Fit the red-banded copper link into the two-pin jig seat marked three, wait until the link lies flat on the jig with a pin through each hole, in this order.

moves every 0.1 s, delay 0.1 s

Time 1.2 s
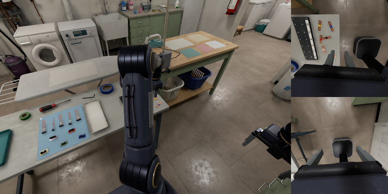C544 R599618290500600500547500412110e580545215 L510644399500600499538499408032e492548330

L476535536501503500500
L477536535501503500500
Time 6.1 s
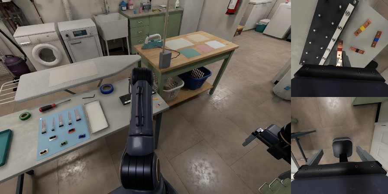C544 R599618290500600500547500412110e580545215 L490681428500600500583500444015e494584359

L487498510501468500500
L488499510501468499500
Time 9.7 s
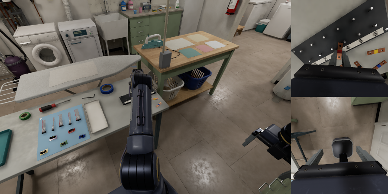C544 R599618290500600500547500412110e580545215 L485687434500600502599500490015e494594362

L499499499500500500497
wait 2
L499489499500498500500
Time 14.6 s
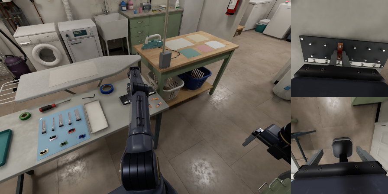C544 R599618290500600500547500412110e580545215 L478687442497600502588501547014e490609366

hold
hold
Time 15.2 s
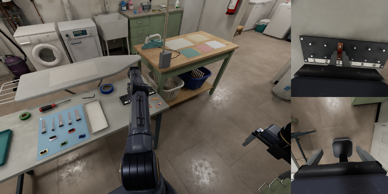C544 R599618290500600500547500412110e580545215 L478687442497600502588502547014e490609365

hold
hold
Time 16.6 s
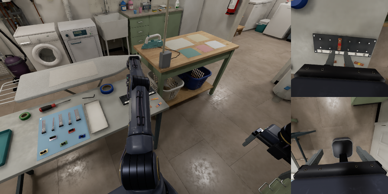C544 R599618290500600500547500412110e580545215 L478667442497600502588502547028e491597363

hold
hold
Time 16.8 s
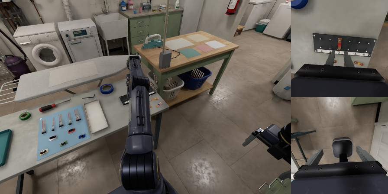C544 R599618290500600500547500412110e580545215 L478667442497600502588502547028e491597363

hold
hold
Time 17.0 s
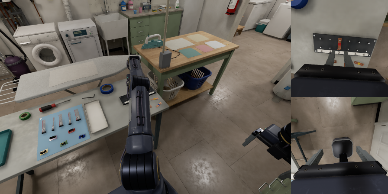C544 R599618290500600500547500412110e580545215 L478667442497600502588502547028e491597363

hold
hold
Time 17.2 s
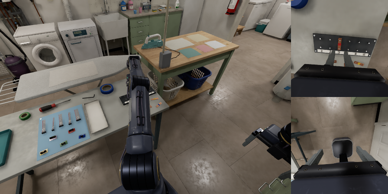C544 R599618290500600500547500412110e580545215 L478667442497600502588502547028e491597363

hold
hold
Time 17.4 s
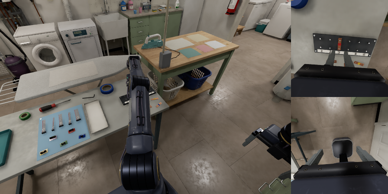C544 R599618290500600500547500412110e580545215 L478667442497600502588502547028e491597363

hold
hold
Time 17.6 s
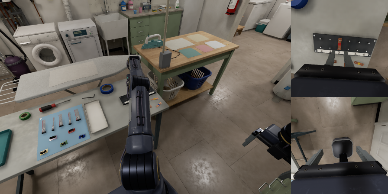C544 R599618290500600500547500412110e580545215 L478667442497600502588502547028e491597363

hold
hold
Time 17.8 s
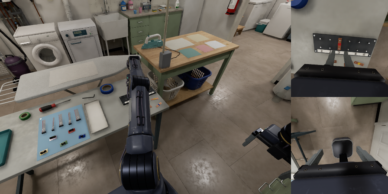C544 R599618290500600500547500412110e580545215 L478667442497600502588502547028e491597363

hold
hold
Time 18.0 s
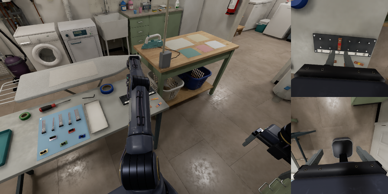C544 R599618290500600500547500412110e580545215 L478667442497600502588502547028e491597363

hold
hold
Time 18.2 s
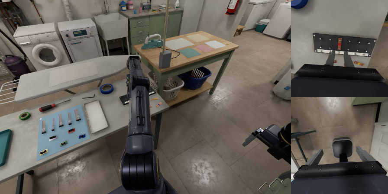C544 R599618290500600500547500412110e580545215 L478667442497600502588502547028e491597363

done
